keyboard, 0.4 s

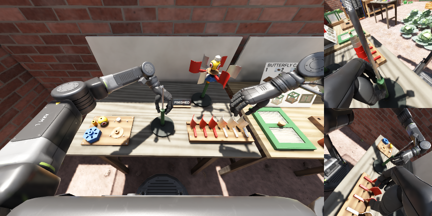R 334 361 274, 0 100 -1, -100 0 1, 34, tips 15 22 124, 21 72 125, 4 71 125, -12 72 122, -28 74 109. L 2 460 362, -9 92 -39, -98 -1 21, 24, tips 17 -28 124, 21 -67 126, 4 -65 125, -13 -60 122, -28 -63 109. Base. Head 0 50. Camera 613, 0 77 64, 100 0 0

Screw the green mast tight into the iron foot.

R> a1 r1 s1 x1 L> a3 s1 q37 z5 thumb -1 0 0 middle 0 -1 0 ring 0 -4 0 little 1 -3 0
